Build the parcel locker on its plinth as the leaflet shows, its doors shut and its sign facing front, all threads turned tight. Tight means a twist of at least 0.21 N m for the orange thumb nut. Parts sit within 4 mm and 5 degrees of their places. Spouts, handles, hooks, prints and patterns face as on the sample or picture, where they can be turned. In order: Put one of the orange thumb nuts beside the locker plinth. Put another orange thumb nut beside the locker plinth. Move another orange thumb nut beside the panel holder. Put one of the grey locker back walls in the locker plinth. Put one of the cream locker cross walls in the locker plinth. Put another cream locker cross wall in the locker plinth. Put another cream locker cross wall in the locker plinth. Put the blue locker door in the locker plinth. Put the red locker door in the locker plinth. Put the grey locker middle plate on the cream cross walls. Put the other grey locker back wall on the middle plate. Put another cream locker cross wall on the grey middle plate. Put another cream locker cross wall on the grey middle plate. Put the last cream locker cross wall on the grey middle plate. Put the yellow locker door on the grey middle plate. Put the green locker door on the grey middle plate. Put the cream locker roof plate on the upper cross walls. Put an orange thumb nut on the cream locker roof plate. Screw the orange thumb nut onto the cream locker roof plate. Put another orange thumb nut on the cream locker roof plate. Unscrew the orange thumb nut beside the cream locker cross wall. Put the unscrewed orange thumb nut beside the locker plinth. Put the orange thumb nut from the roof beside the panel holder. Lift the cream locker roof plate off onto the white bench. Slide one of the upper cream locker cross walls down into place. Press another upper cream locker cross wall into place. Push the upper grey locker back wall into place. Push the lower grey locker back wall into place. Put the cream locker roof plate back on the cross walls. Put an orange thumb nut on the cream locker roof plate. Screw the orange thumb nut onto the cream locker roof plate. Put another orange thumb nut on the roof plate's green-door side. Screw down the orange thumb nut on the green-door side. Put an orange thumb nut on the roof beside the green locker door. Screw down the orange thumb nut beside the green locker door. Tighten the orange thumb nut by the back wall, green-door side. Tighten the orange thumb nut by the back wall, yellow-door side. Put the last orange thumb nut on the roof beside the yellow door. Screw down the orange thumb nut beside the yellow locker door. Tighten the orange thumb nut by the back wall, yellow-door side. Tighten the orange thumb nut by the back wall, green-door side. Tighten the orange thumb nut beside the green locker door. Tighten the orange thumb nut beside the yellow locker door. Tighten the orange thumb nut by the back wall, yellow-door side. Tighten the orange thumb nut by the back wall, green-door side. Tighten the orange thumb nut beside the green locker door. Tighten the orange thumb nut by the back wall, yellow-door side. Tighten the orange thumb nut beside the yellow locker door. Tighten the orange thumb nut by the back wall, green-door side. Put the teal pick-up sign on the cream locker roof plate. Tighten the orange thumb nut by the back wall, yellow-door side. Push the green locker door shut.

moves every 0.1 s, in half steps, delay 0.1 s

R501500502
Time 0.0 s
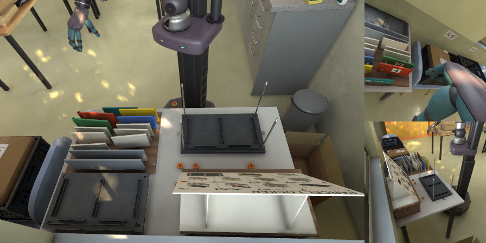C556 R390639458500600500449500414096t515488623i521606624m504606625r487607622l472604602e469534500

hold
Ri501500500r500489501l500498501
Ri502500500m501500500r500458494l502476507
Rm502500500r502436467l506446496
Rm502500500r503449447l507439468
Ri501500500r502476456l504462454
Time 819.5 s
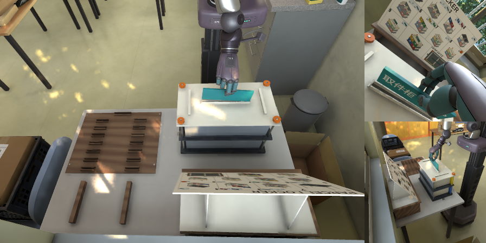C556 R537651386494600500496500400004t516538622i523557624m506556624r490543556l478542551e507521438

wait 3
R498498502
hold
hold
R498502512496496502500
R498504518490494502500
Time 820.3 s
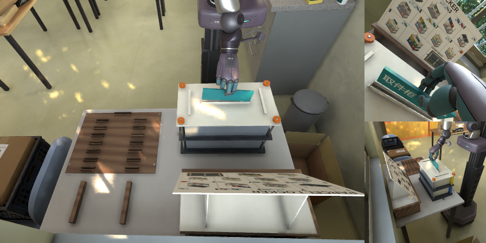C556 R537651386494600500496500400004t516538622i523557624m506556624r490543556l478542551e506521438

R500504522488494500500
R500504516490496500500
R500506510
R500510506496498500500
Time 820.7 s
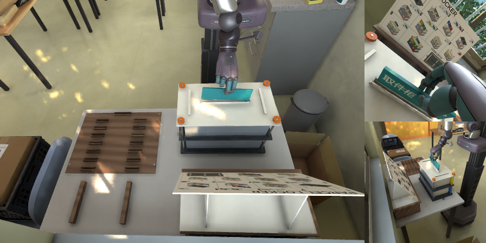C556 R537652389494600494499494400004t516538622i523557624m506556624r490543556l478542551e502524437

R500512504
R500514504
R504512502
R508510502
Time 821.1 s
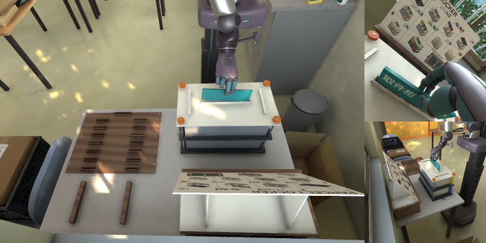C556 R537654389494600493500493400004t516538622i523557624m506556624r490543556l478542551e499527435

R506508502500500498500
R500508502500500496500
R496508502500500492500
R494508502500500492500
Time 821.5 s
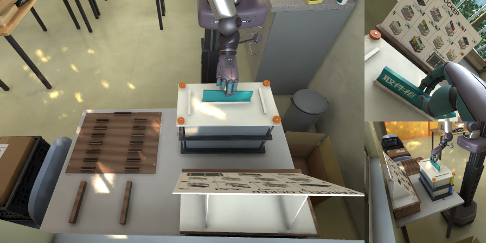C556 R538656389495600493500493400004t516538622i523557624m506556624r490543556l478542551e498529434

R494508502500500492500t501507499i499496499
R494508504500500494500
hold
Rt501508497i500495498m500495498
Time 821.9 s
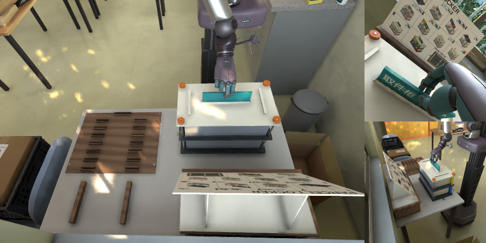C556 R537657389499600493499493400004t516538623i523557625m506556624r490543556l478542551e495531435

R498502502
hold
hold
hold
R500498502
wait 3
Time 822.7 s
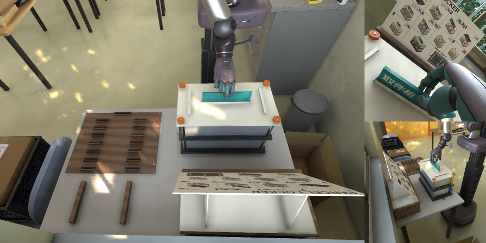C556 R537657389500600493499493400004t516537623i524556624m506556624r490543556l478542551e494531435

Rt500506498i499497499m499497499
Rt500501500i500499500m500499500
Rt500498500i500502500m500502500
Rt500496500i500504500m501504500
Rt500493500i500507500m500508500r500499501l500499501
Rt499493501i500507501m500508501r500499502
Rr500498506l501498505
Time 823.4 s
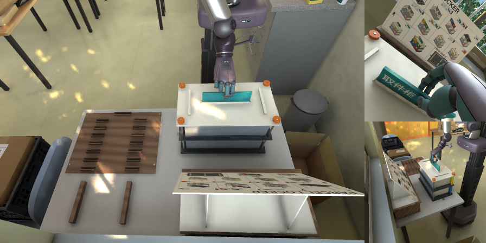C556 R537657389500600494499493400015t516532623i524562624m507562624r490543556l478541551e494531435

Rt499497501i500503501m500503501r500499504l501499504
R500490504r500497504l501498504
R500468504r500499505l501498503
R492444508i500501500l501499503
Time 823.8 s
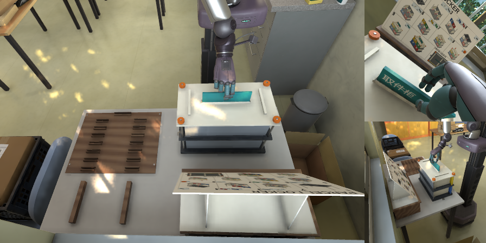C556 R537657389500600494499494400023t515528624i524566626m507566625r490540562l479539556e495529436

R476426520500494500500
R455430535500486500500r500500502
R433450553502476500500r500500501l500501501
R415476564504468500500
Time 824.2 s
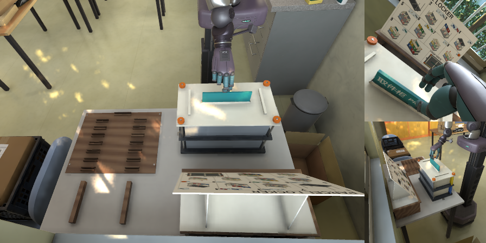C556 R532646392500600493504493400024t515527625i524566626m507566625r490540566l479538558e498517454

R405494572506464500500
R401504576506462500500
R397506578504462502500
R392508582504462502500
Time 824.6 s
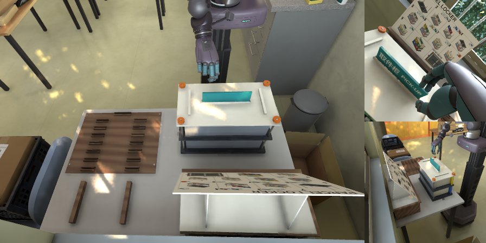C556 R519644402501600496522496403024t515527625i524566626m507566625r490540566l479539559e487520473

R390508582504462502500
R394508580504462502500
R409506570504466502500e482566618
R427506557504472500500e501526562
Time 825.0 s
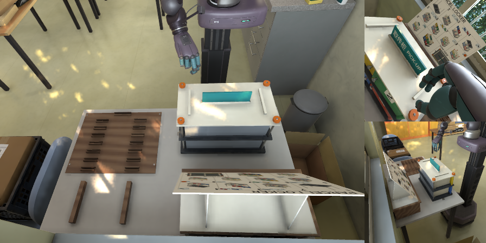C556 R499646417500600498546499411024t515527625i524566626m507566625r490540566l479539559e475537508

R455504535504482500500e510498518
R478502516e508490500
Re504494496
hold
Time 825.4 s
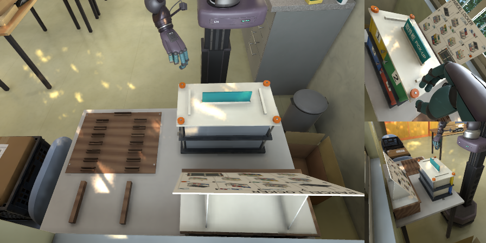C556 R491646423500600500555500416024t515527625i524566626m507566625r490540566l479539559e476537510

R502500500500500500500
hold
B496500500
B485500500
B469500500
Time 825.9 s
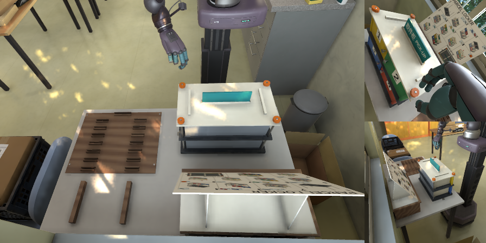C556 R491647423500600500555500416024t515528625i524566626m507566625r490540566l479539559e476537511

B455500499
B449500499
B453501499
R502500496 B466501499
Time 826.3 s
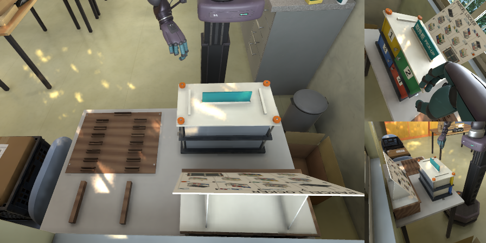C556 R492646443500600500554500416024t515528625i524566626m507566625r490540566l479539559e477537532

B484500500
hold
hold
R500500498
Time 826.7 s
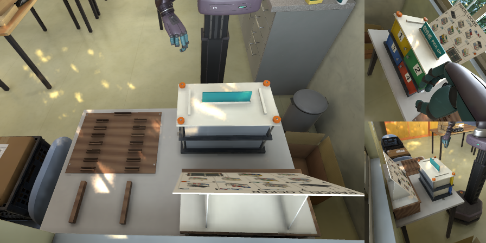C556 R492646449500600500554500416024t515528625i524566626m507566625r490540566l479539559e477537535

hold
hold
hold
hold
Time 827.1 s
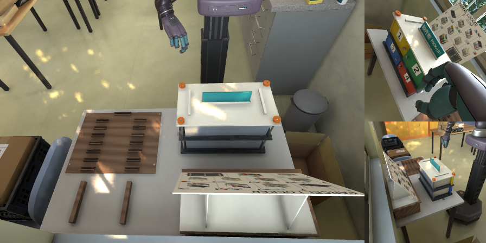C556 R492646449500600500554500416024t515528625i524566626m507566625r490540566l479539559e477537536

hold
R518498476500508500500t500494500i500505500m500506500
R537494451500514500500
R559492419500524500500
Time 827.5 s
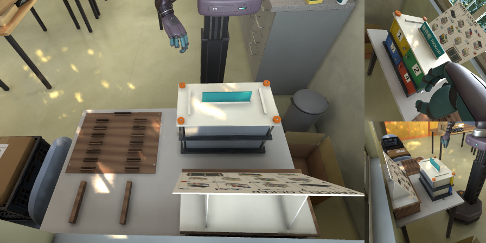C556 R493646447500600500553500415029t515525625i524569626m507569625r490540566l479539559e477535532

R574490399500530500500i500502500
R582490389500532500500
R586488385500534500500
R586488387498534502500
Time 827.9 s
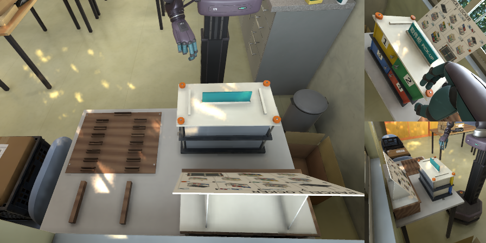C556 R505645431501600501538501408035t515522624i524572626m507572625r490540566l479539559e480526508

R588488391498534502500
R592490394498534502500e609456348
R598492396498534500500e616466360
R604494402498534500500e620478374
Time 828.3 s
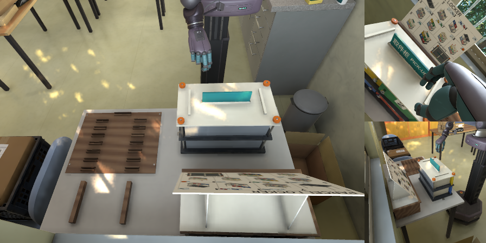C556 R519643412500600501519501402035t515522624i524572626m507572625r490540566l479539559e497518482

R608496406498534500500e622488388
R613500414500534500500e628498400
R617502418500534502500e633504410
R619504420500534502500
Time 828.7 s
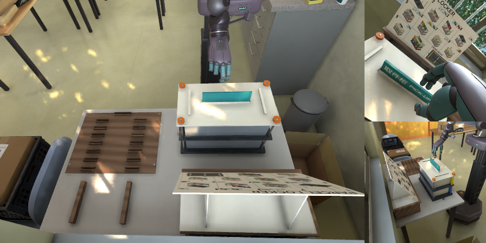C556 R537643396501600500498500400035t515522624i524572626m507572625r490540566l479539559e518516464

R619504420500534500500
R619504420500534500500
R617506422500534500500e579544435
R611512428500534500500
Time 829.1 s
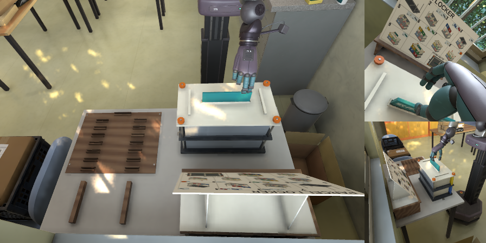C556 R557644381500600500479500402035t515522624i524572626m507572625r490540566l479539559e537521452

R605518432500534500500
R591530437500530500500
R579544445498526500500
R557560457498522500500
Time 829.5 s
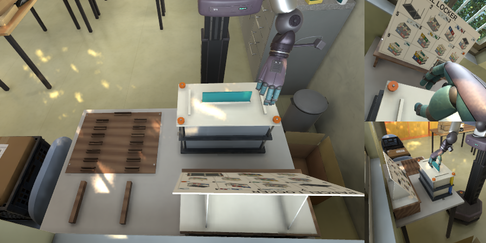C556 R574648369500600501461500408035t515522625i524572626m507572625r490540566l479539559e546532441

R539572469498518500500
R520572480500512498500
R510564490500508498500
R502542498
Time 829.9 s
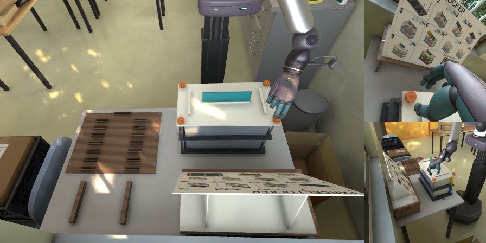C556 R581660364500600501452501412035t515522625i524572626m507572625r490540566l479539559e552543433

hold
R498504502498500500500
hold
hold
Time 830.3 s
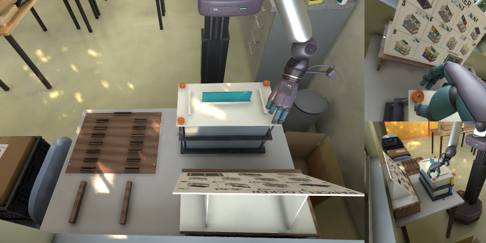C556 R582664363500600500451500413035t515522625i524572626m507572625r490540566l479539559e553545432

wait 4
R496498504
hold
hold
R498498502
hold
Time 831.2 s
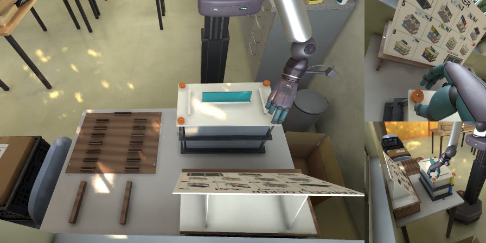C556 R581664363500600500451500413035t515522625i524572626m507572625r490540566l479539559e553545432

hold
R498508502
R498518502
R500526502
R500526502
R500518502
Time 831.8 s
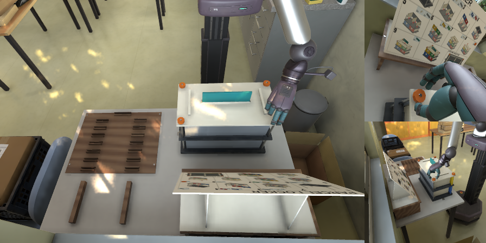C556 R581667363500600500451500413035t515522625i524572626m507572625r490540566l479539559e554548431

hold
R498502502
hold
hold
Rt500506500i500494500m500495500
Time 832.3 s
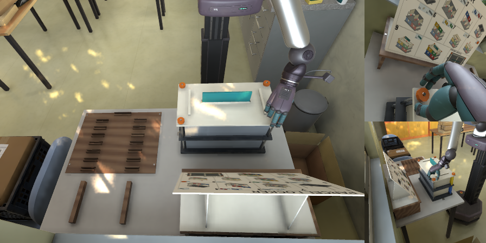C556 R582669363500600500451500413035t515522625i524572626m507572625r490540566l479539559e554549431

R498498502500502500500
R498498502500506500500t500506500i500494500m500495500
R498498502500510500500t500505500i500494500m500495500
R498498502500520500500t500500499i500494500m500495500
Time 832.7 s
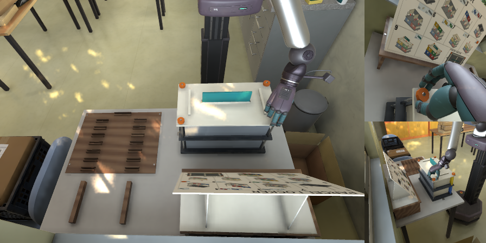C556 R581669363500600500449500414025t515527625i524566626m507567625r490540566l479539559e555549431

R498498502500530500500i500494500m500495500
R498500504500536500500t501509498i499496499m499497499
R500500504500538500500t502524493i498491496m499491495r500501498l500500498
R498500506500538500500t504535486i497485493m499485492r500500497
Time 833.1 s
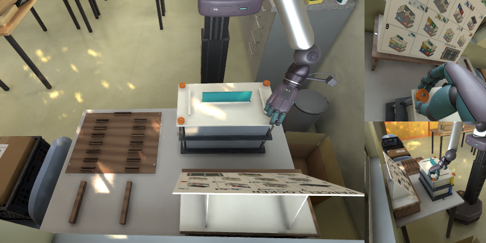C556 R582669363500600500436500423021t514527624i524562626m506564626r490540566l479539559e557551430

R496498504500538500500t506536485i497483493m499482492l501500497
R496498504500538500500i496482493m499482492r500500497
R496498504500540500500r500500497l501501498
R496498504500540500500l501501498
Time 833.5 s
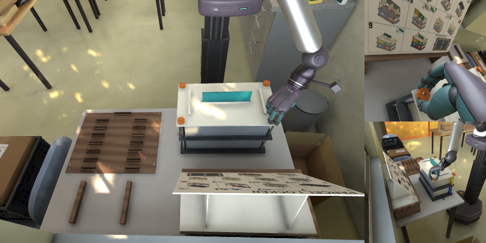C556 R582669363500600500421500439018t511531624i524562625m505564625r490540562l479539556e559555429

R494498504500540500500t511534485r500500497l500500498
R494498506500532500500m500482491l500500498
R494498508500524500500
R494498508502518500500t516534485r500501497l500501498
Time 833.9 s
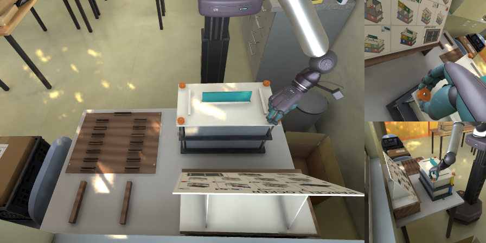C556 R582669363500600499410500456017t507531623i524561625m506564625r490540559l479540553e561558428

R496498506502516500500
R496498504500514500500
R498498504500514502500
R498498504500514500500t516535485i497481493m500484493r500501499l500501499
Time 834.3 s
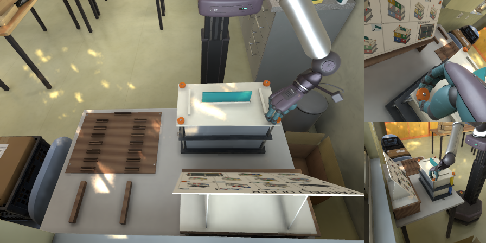C556 R582669363500600500407500464017t509530623i524562625m506563624r490541557l478541552e562560427

R496498504500514500500
R496498502500514500500
R498498502500514500500t517534484i496481492m498483492r499502499
R498498502500514500500
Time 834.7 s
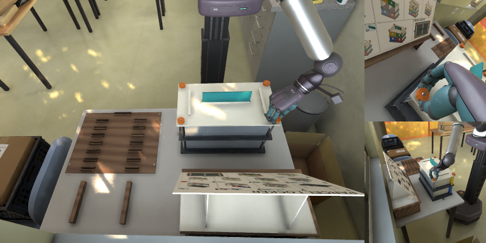C556 R582669363500600500404500471017t509531623i525562625m508564625r490542556l478542551e562562427

R498498502500514500500t519535484
R498498502500512500500
hold
R498498502500496500500t520535483i496481492
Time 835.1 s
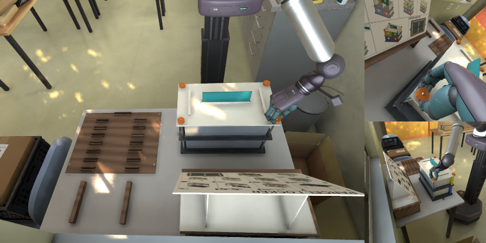C556 R582669363500600500403500477017t509531623i524562625m506563625r490543556l478542551e563563426

hold
hold
Rt521535483i496480491
hold
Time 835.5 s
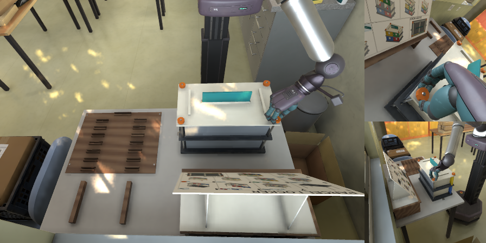C556 R582669364500600500404500474017t510531624i525562625m506563625r490543556l478542551e563562427

Rt512519494i497489496m500491496
Rt499500500i499500500m500500501
Rt499498500i499502500m500502500
Rt500496500i500504500m500504500
Rt504490500i500511500m500511500r500499502l500499501
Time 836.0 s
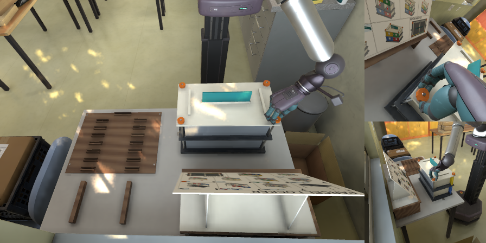C556 R581669363500600500403500474021t508528624i525564625m506565625r490543556l478542551e563562427

Rt506477500i499522500m500522500r501496503l501497503
Rt505482500i499518500m500516500r500499505l500499504
Rt503490500i499510500r500499504l500499503
Rt502499500r500501505l500501504
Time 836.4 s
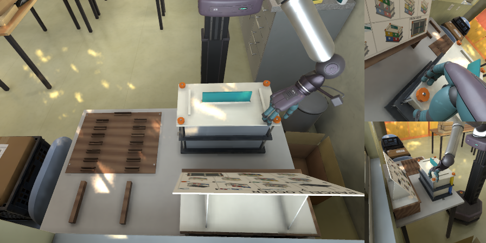C556 R582669363500600500403500475061t514508624i524584625m506584625r490541560l478540554e563563426

Rr500499505l501499505
R498484502r500499504
R498460504r500500502
R500438520498500500500r500500501
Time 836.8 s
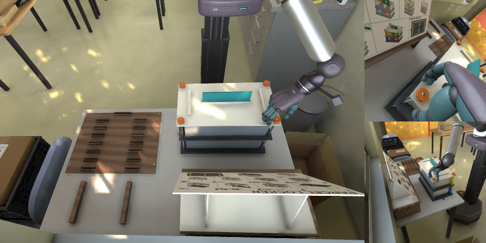C556 R582668363500600500403500475060t515509624i524584626m506584625r490540565l479539559e563562427

R503428548494500500500
R507438584492498500500
R510456614488496500500
R512476632488496500500
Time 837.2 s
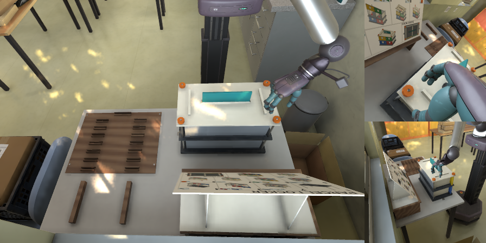C556 R583657372500600497403499474060t515509624i524584626m506584625r490540566l479539559e561551431

R512488640486496502500
R510494642486496502500e527440550
R510496642486496502500e533446551
R504498640486496500500e533456549
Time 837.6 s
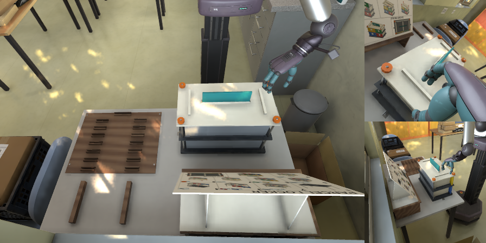C556 R585655397499599487404495471060t515509624i524584626m506584625r490540566l479539559e564536441

R498504638486496500500e533466543
R484514630484496502500e537480537
R468528619480498502500e546496527
R448544599478500502500e552516513
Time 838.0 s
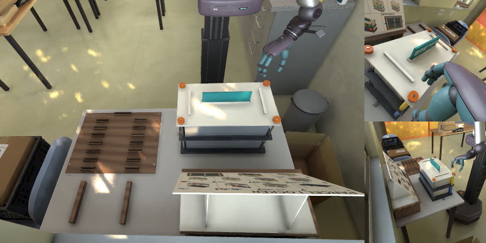C556 R584657419499597477405492470060t515509624i524584626m506584625r490540566l479539559e570531448

R431556573476500500500
R419564549478500500500
R413568535478500500500
R414568529478500500500
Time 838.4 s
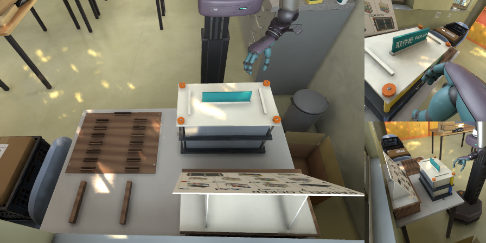C556 R571667428499593464405488471060t515509624i524584626m506584625r490540566l479539559e579539446

R414568527478500502500
R416564523478500502500
R418560519480502502500
R424554513482502500500
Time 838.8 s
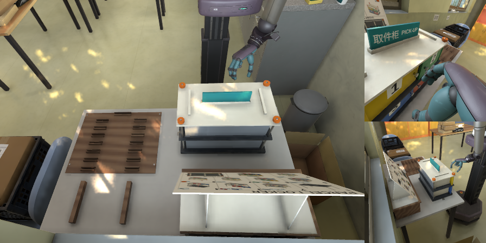C556 R558678431498588453405484472060t515509624i524584626m506584625r490540566l479539559e587555441

R428548509486502500500
R434540501490500500500
R442532493
R448524485
